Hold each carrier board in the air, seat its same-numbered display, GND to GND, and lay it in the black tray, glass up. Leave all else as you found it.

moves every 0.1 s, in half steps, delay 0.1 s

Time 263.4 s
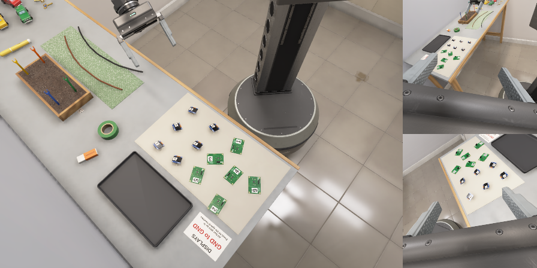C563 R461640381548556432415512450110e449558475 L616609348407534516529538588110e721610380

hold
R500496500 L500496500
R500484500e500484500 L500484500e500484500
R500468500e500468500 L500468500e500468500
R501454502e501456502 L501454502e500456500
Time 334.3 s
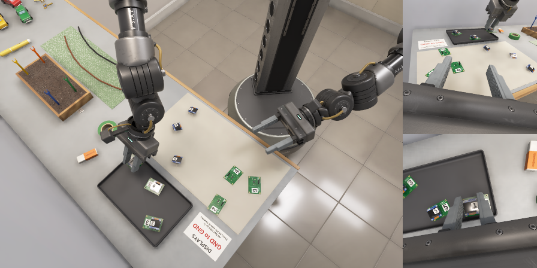C563 R441675311463585463426497567026e458578385 L532664324410521461463512592063e646636386

hold
hold
hold
R502508499
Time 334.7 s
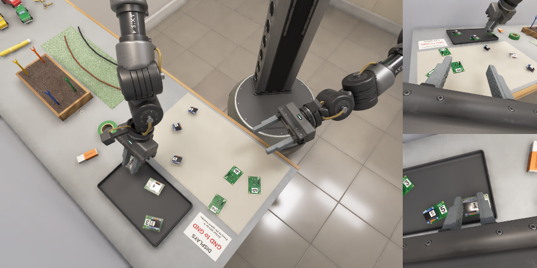C563 R440677311463585462426497567026e458579385 L533664324410521461463512592063e646636386

R502516499
R502524499
R500524500
R500520500
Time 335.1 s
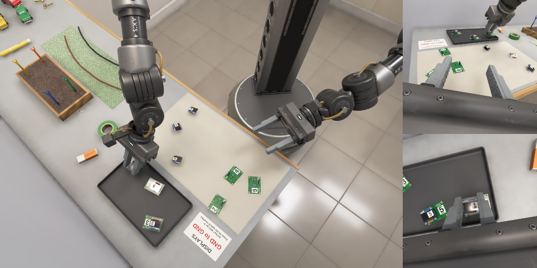C563 R441680310463585462426497567026e459581384 L532664324410521461463512592063e646636386

R500512500500500500512
hold
R501502502
hold
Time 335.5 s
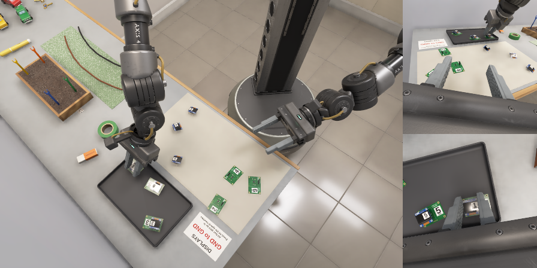C563 R440683310463585462426497567031e460583383 L532664324410521461463512592063e646636386

R500500500
hold
hold
hold
R511484503500496500500
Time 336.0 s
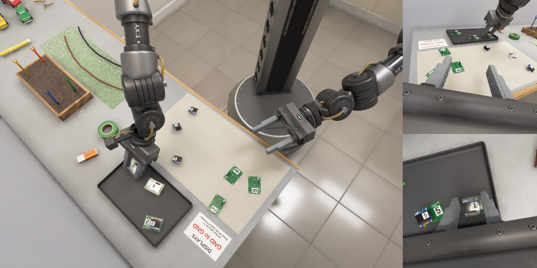C563 R440683310463585462426497567038e460583383 L532664324410521461463512592063e646636386

R521468505498488501500
R537462505496476502500
R549466503496468502527e471480534
R555472497496462502500e474486532
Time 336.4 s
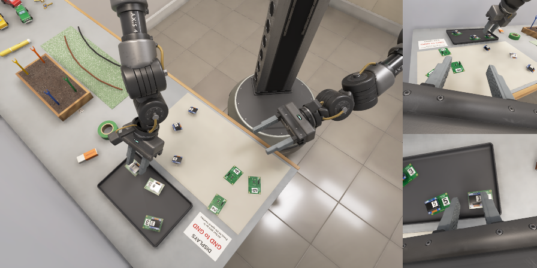C563 R446678311467584457418497558038e456579387 L532664324410521461463512592063e646636386

R554478495496460502500
R553482494494460501500
R554486495494460501500
R554490495494460501500
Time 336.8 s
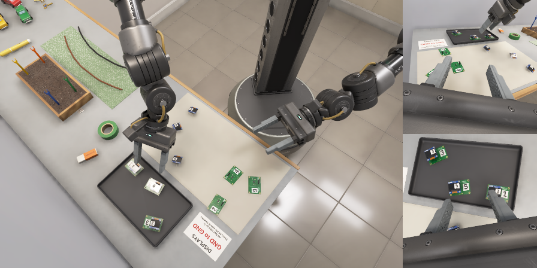C563 R457673310479582446406497533065e452577392 L532664324410521461463512592063e646636386

R553492494496460500500
R553492494495460498500
R555492493495460498500e491508516
R553494494495460498500
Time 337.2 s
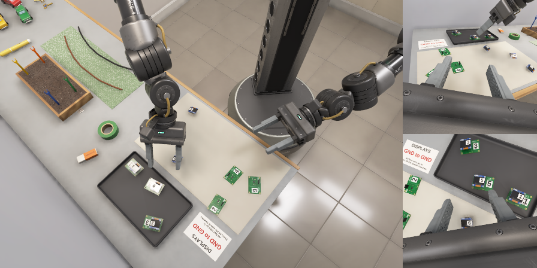C563 R470671309497579439400498502065e450577396 L532664324410521461463512592063e646636386

R552496495495460498500
R553496494495460498500
R553498494495460498500
R555498493495460498500
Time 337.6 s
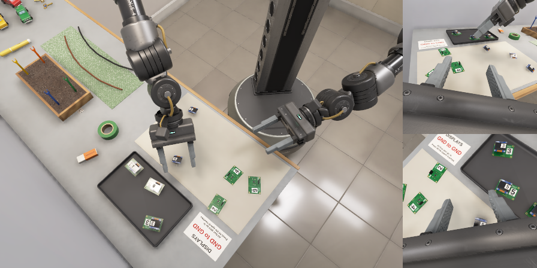C563 R479671307513577438403498477065e450578396 L532664324410521461463512592063e646636386

R553498494495460496500
R553498492495460496500
R553500492495460496500
R553502494496460497500
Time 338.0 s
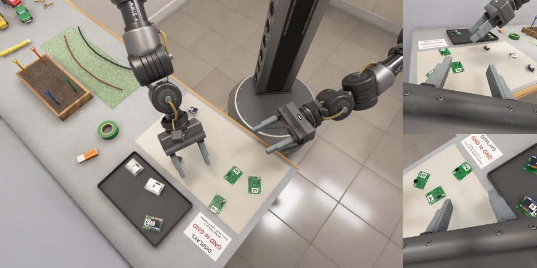C563 R490670306532575442413499450065e451579394 L532664324410521461463512592063e646636386

R555502493496460497500
R555502493495460496500
R555502493497460495500
R553504492497460495500
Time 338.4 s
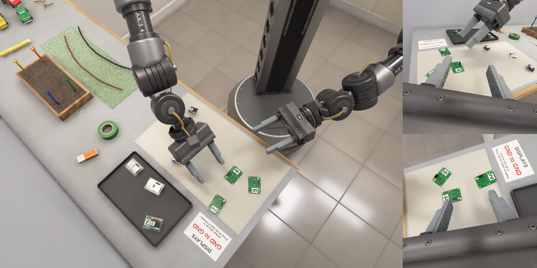C563 R501671305549572452431499428065e455581388 L533664324410521461463512592063e646636386

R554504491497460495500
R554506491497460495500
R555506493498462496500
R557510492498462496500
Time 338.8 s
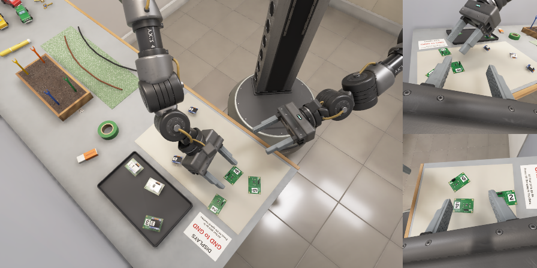C563 R514672302565569469457500410065e465584378 L532664324410521461463512592063e646636386

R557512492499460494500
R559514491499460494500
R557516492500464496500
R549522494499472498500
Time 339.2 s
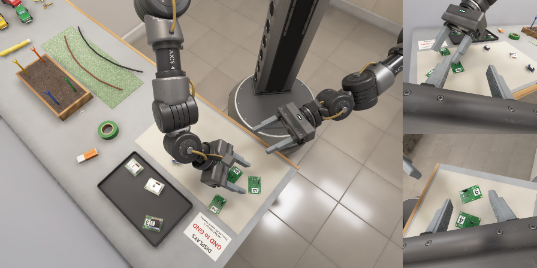C563 R524675301573567486481500402065e476588370 L532664324410521461463512592063e646636386

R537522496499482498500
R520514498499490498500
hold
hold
